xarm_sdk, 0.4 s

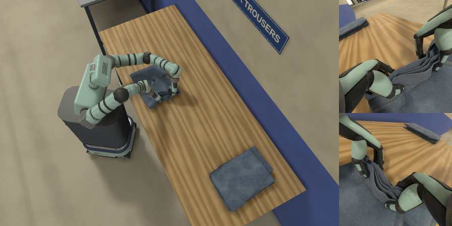R 523 92 42, 9 41 -91, 74 -63 -22, 10, tips 14 22 105, 20 44 106, 3 45 106. L 594 139 41, -42 -2 -91, -50 84 22, 16, tips 15 -30 104, 17 -71 108, 3 -45 107. Base. Camera 769 -842 1710, -8 44 -90, 99 13 -3
right.set_servo_cartesian([523.3, 91.6, 42.3, -166.6, -21.3, 44.6])
right.set_gripper_position(107)
right.move_thumb(13.7, 21.8, 105.1)
right.move_index(20.4, 44.1, 106.0)
right.move_middle(3.0, 45.1, 106.0)
left.set_servo_cartesian([594.0, 138.8, 41.3, 166.6, -21.3, -144.4])
left.set_gripper_position(164)
left.move_thumb(14.6, -29.6, 103.6)
left.move_index(17.5, -70.5, 108.2)
left.move_middle(2.9, -44.8, 106.9)
base.move(0.0, 0.0, 0.0)

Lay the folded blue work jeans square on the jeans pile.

right.set_servo_cartesian([521.8, 92.4, 51.5, -165.0, -21.1, 44.0])
right.set_gripper_position(4)
right.move_thumb(15.8, 50.8, 94.1)
right.move_index(15.4, 26.1, 98.0)
right.move_middle(4.0, 34.1, 101.0)
left.set_servo_cartesian([594.3, 140.4, 50.5, 164.6, -21.1, -143.7])
left.set_gripper_position(0)
left.move_thumb(15.6, -49.6, 94.6)
left.move_index(17.5, -67.5, 108.2)
left.move_middle(3.8, -31.1, 100.2)
